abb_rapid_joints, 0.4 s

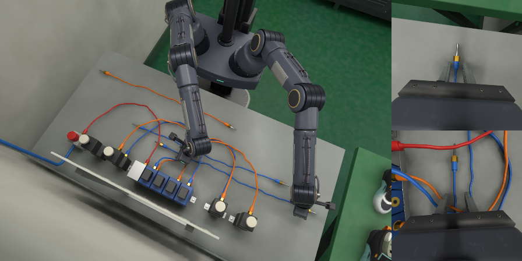R joints -33 82 -7 39 -30 83 128, 581 45 16, 2 -39 -92, -100 -5 0, 38. L joints 28 59 -4 44 -40 59 77, 577 601 15, 0 39 -92, 100 2 1, 28. Torso joints 525. Base. Camera 812 226 1060, -32 -15 -94, -43 90 0
T_ROB_R: MoveAbsJ [-33.2,82.5,-6.5,39.0,-30.2,83.4,128.0], vmax, fine, tool0;
T_ROB_R: g_MoveTo 37.6;
T_ROB_L: MoveAbsJ [28.2,58.9,-3.8,44.4,-39.6,59.4,77.3], vmax, fine, tool0;
T_ROB_L: g_MoveTo 27.7;
Set_torso [525.3];
Set_base [0.0,0.0,0.0];

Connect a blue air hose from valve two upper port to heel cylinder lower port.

T_ROB_R: MoveAbsJ [-31.8,79.0,-7.3,45.1,-30.7,79.9,127.7], vmax, fine, tool0;
T_ROB_R: g_MoveTo 23.2;
T_ROB_L: MoveAbsJ [28.3,59.0,-3.8,44.4,-39.6,59.4,77.3], vmax, fine, tool0;
T_ROB_L: g_MoveTo 27.8;
Set_base [0.1,0.0,0.0];
